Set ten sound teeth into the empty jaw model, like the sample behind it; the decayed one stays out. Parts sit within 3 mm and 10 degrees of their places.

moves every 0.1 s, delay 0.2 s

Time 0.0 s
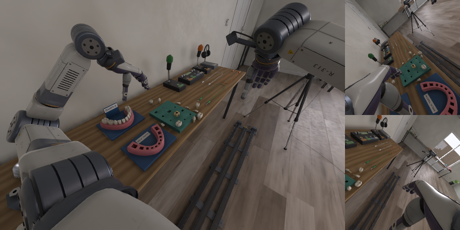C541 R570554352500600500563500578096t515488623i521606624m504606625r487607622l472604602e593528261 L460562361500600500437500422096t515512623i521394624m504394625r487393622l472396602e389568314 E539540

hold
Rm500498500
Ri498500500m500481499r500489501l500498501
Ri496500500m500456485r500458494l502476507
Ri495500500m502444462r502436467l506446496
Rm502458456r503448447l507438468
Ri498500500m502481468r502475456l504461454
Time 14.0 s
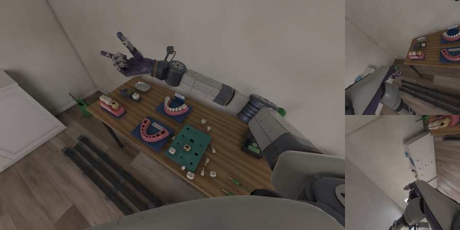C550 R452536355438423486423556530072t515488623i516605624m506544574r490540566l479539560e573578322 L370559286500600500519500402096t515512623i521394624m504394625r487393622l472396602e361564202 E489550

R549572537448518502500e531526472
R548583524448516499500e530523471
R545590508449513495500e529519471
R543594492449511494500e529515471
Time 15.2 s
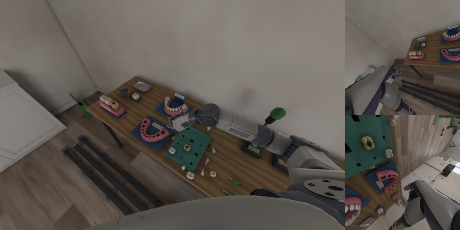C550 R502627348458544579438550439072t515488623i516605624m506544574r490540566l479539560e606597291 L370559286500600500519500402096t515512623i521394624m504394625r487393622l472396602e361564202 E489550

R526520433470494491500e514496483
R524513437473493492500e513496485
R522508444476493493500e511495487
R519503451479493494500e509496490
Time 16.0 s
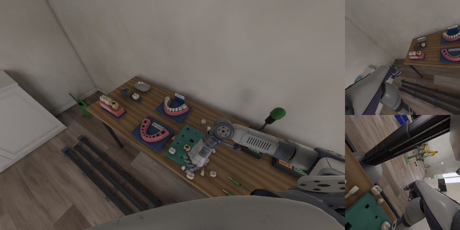C550 R520640300464590524458507410072t515488623i516605624m506544574r490540566l479539560e617593278 L370559286500600500519500402096t515512623i521394624m504394625r487393622l472396602e361564202 E489550

R504499490e501499498
hold
hold
hold
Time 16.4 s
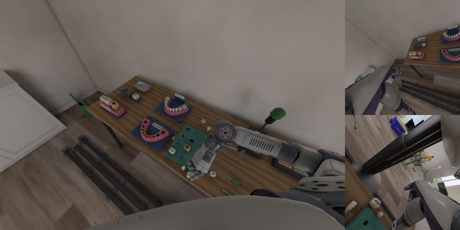C550 R523640293465593515461500408072t515488623i516605624m506544574r490540566l479539560e618593276 L370559286500600500519500402096t515512623i521394624m504394625r487393622l472396602e361564202 E489550

hold
R501501500t500501500i500499500
R503507500t500512501i500489501
R505515500t500511501
R507524501t500515501i500485501
R508530501t500513500i500486500
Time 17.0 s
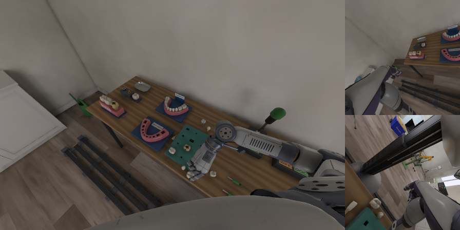C550 R523641293465593515461500408067t515491624i516602625m506544574r490540566l479539560e619592276 L370559286500600500519500402096t515512623i521394624m504394625r487393622l472396602e361564201 E489550

R508534501500500499500t500513500i500486500
R506533500t500513500i500488500
R505528500m500500499l500500499
R505521500500500500500t500502500i499496500m501500500l501500500
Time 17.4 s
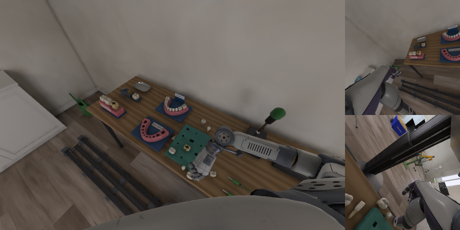C550 R526651294466593514461500408040t515508624i516583625m506544574r490540566l479539560e619594273 L370559286500600500519500402096t515512623i521394624m504394625r487393622l472396602e361564202 E489550

R504512500t500502500
R502506500t500507499i500491499m500500499
Rt501518497i502481496m500500497r500500497l500500497
R500501500t500501500i500502500m499500500r500500501l500499500
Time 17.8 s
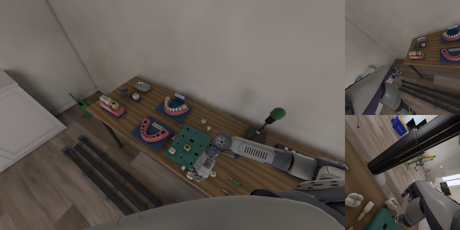C550 R528660294466593514461500408030t515515624i515576625m507544574r490540566l479539559e618596271 L370559286500600500519500402096t515512623i521394624m504394625r487393622l472396602e361564201 E489550

Rt500495501r500500501l500500501
Ri499512502m500500502
Rm500500501
hold
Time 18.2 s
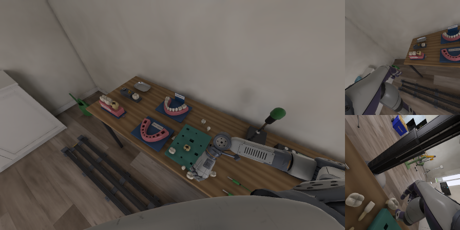C550 R528661294466593514461500408021t515522624i515572625m506543573r490540566l479539559e618596271 L370559286500600500519500402096t515512623i521394624m504394625r487393622l472396602e361564201 E489550

hold
R494508498t500505500i500498500
R489517496500501501500t500511498i500493499m500500499r500500498l500500498
R487525495t500504499i500498500m500501500r500500499l500500499
R490526497500501501500t500498500i500499500m500500501r500499500l500499500
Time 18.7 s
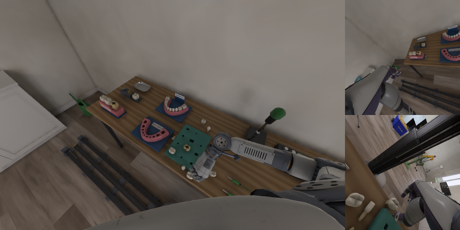C550 R527661293466593514461500408026t515518625i515576625m506543574r490540566l479539560e618597271 L370559286500600500519500402096t515512623i521394624m504394625r487393622l472396602e361564202 E489550

R494523500m500500501r500500501l500500501
R496517501
R499509501
hold
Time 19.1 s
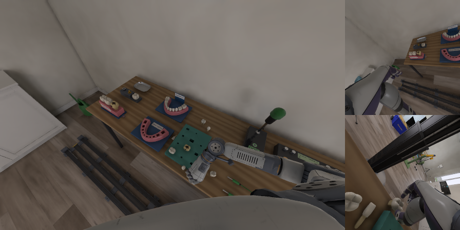C550 R523671292465593515460499408022t515521624i515573625m506543574r490540566l478539559e613603270 L370559286500600500519500402096t515512623i521394624m504394625r487393622l472396602e361564202 E489550

hold
Rt501505500i500496500
hold
hold
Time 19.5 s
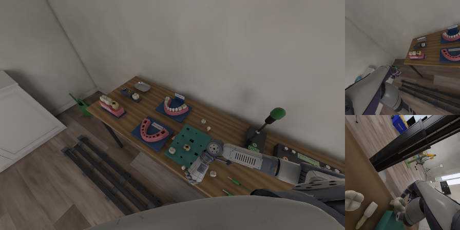C550 R523673293465592515460500408023t514520624i515573625m506543574r490540566l478539560e613604270 L370559286500600500519500402096t515512623i521394624m504394625r487393622l472396602e361564202 E489550

Rt502505500i500496500
hold
Rt503505500i500496500
Rt503504499
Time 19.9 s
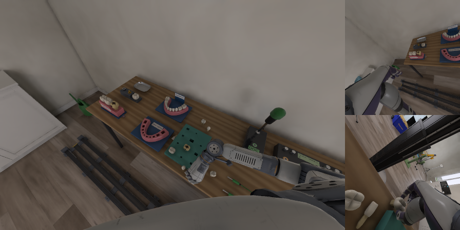C550 R523673293465592515460500408018t512523624i515569625m506543574r490540566l478539560e613604270 L370559286500600500519500402096t515512623i521394624m504394625r487393622l472396602e361564202 E489550

Rt503510498i501491498m500500497r500500497l501500498
Rt504516496i502486496
Rm500500497r500500497l501501497
Rt503513497i502488497m500500497r500500497
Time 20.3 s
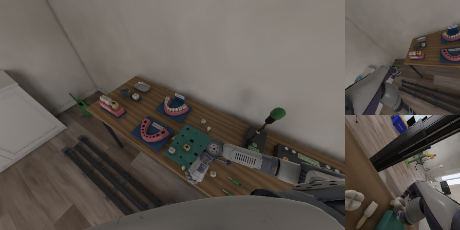C550 R523673293465592515460500408016t513525624i515568625m506543573r490540565l479539559e613604270 L370559286500600500519500402096t515512623i521394624m504394625r487393622l472396602e361564202 E489550

Rt503515496i502487496m500500497r500500497l501500498
Rm500500497r500500497l500500498
Rm500500497r500500497l500500498
Ri501486496m500500497l500500498
Rt502514497m500500497r500501497l500501498
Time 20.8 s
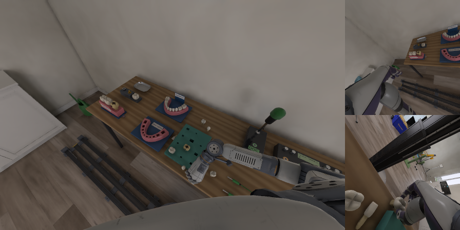C550 R523673292465592515460500408015t513526624i516568625m506544568r490540561l479540555e612604270 L370559286500600500519500402096t515512623i521394624m504394625r487393622l472396602e361564202 E489550

R500497500
R500491500500501500500m500501497l500501498
R497479504500506500500t502512497i501489497r500501498l500501498
R494465509500514500500t502507499i501493499
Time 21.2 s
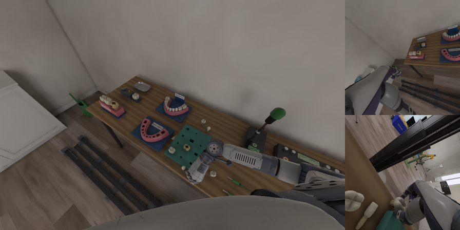C550 R523672292465593515460499408015t513525624i516568625m506544565r490541558l478541553e613604270 L370559286500600500519500402096t515512623i521394624m504394625r487393622l472396602e361564202 E489550

R488457518500523500500t501505499i500495499r500502499
R482457527500530499500t501506499i501494499m500500501
R476463534500534500500t500508498i501492498
R473469539500535500500t500510498i501490498m500501500
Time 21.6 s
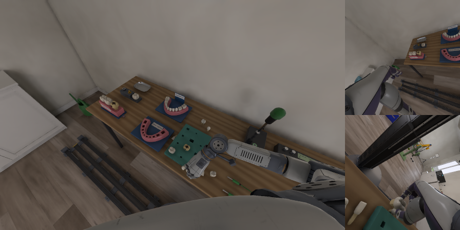C550 R520659297469593522441500419017t514525624i515568625m506545563r490542556l478542551e616600270 L370559286500600500519500402096t515512623i521394624m504394625r487393622l472396602e361564202 E489550

R472477540500535500500t501511497i502488497
R471482543500536500500t501513497i502487496
R471487543500536500500t501515497i502486496r499500500
R470490544500536500500e455534507
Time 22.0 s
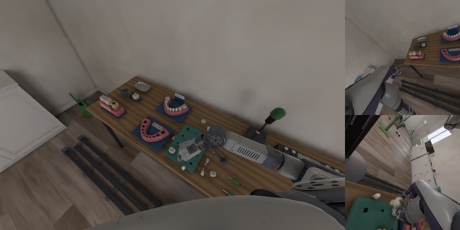C550 R510648312483593533412500453016t513525624i516568625m506545563r490543556l478542551e612603273 L370559286500600500519500402096t515512623i521394624m504394625r487393622l472396602e361564201 E489550

R470494544500535499500e448535507
R470497545500536499500
R471501545500536499500
R470504544500536499500
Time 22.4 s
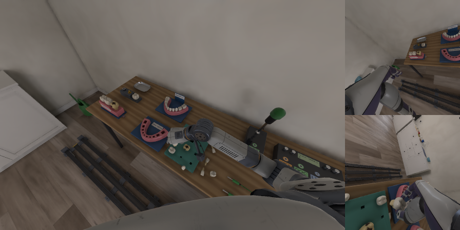C550 R500645329500593536400500498016t513525624i516567625m506546563r490543556l478542551e596615276 L370559286500600500519500402096t515512623i521394624m504394625r487393622l472396602e361564202 E489550

R471508543500535499500
R472511541500535499500
R475517538500535499500e447503514
R478523533500534499500e458494521
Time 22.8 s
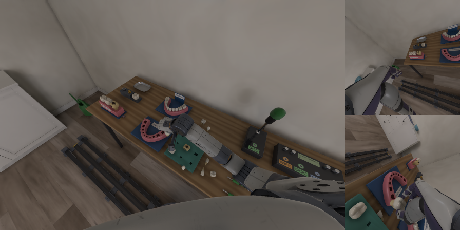C550 R489646346517593532410501544016t513525624i516567625m506546563r490543556l478542551e572624280 L370559286500600500519500402096t515512623i521394624m504394625r487393622l472396602e361564202 E489550

R485524525501527499500e470493517
R492522514501517499500e480498506
R497517504500508499500
R499510500t502512497i502489497
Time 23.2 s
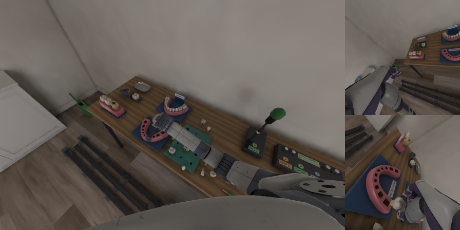C550 R482654358528593522435502576016t513525624i516567625m506546563r490543556l478542551e554624286 L370559286500600500519500402096t515512623i521394624m504394625r487393622l472396602e361564201 E489550

R500504500500501500500t502507498i501494498m500500499
R500502500t501505499i500495499m500499500
R500501500m500499501l501500501
Rr500500501
